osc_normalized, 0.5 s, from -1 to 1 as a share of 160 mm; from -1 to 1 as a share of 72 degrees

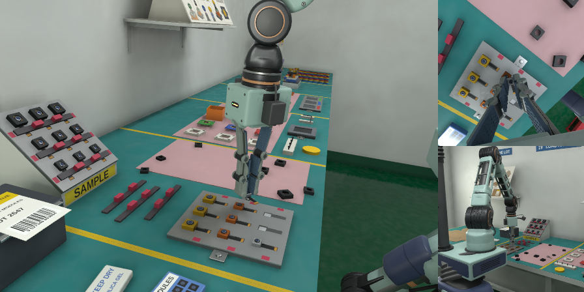R 441 156 55, 1 0 -100, -61 -79 -1, 13. Base. Camera 330 708 330, 28 -90 -34, -94 -32 8

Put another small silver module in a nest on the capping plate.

[-0.253, 0.294, -0.075, 0.001, -0.003, 0.473, 0.88, 0.000, 0.000, 0.000]
